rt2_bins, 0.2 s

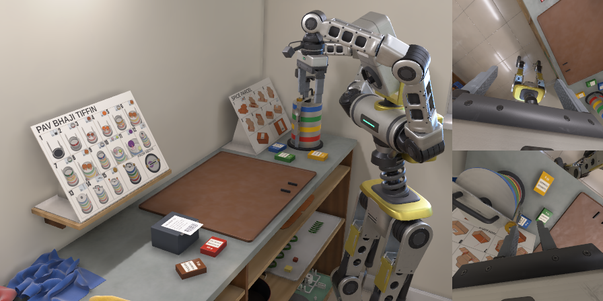R 94 -595 288, 1 -1 -100, 5 100 0, 36. L 390 110 507, 0 0 -100, 0 -100 0, 110. Base. Camera 1001 1452 928, -24 -89 -38, -97 26 0

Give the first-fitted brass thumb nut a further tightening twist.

0 124 162 130 129 127 152 171 128 128 128 128 128 128 0 128 128 128
